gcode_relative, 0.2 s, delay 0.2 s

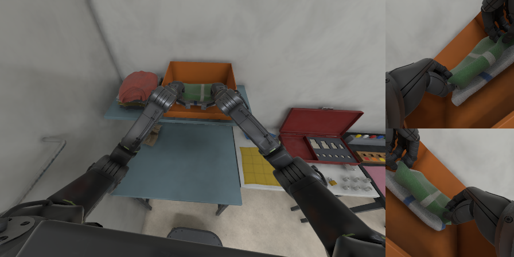R 663 -20 1197, 48 9 -87, 86 16 49, 3, tips 15 34 104, 18 50 106, 3 50 105, -10 44 102, -24 45 92. L 656 128 1198, 48 -3 -87, -87 6 -48, 4, tips 12 -35 103, 19 -52 106, 4 -51 106, -11 -45 102, -23 -46 92. Base. Head 7 50. Camera 131 10 1604, 63 8 -77, 12 -99 0

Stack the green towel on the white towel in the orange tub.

T1 G91 G1 X2.6 Y0.5 Z1.2 A0.0 B0.0 C0.0 S0.0
T1 M100 (thumb) -0.6 -6.8 2.7
T1 M100 (index) 1.0 3.9 2.1
T1 M100 (middle) -0.7 1.2 0.9
T1 M100 (ring) 0.0 2.3 1.1
T1 M100 (little) -0.1 3.0 0.0
T2 G91 G1 X2.7 Y-0.5 Z0.0 A0.0 B0.0 C0.0 S0.0
T2 M100 (thumb) -0.5 7.1 3.1
T2 M100 (index) 0.8 -3.4 1.2
T2 M100 (middle) 0.1 -1.5 1.0
T2 M100 (ring) 0.0 -3.1 0.0
T2 M100 (little) -0.1 -3.0 0.0
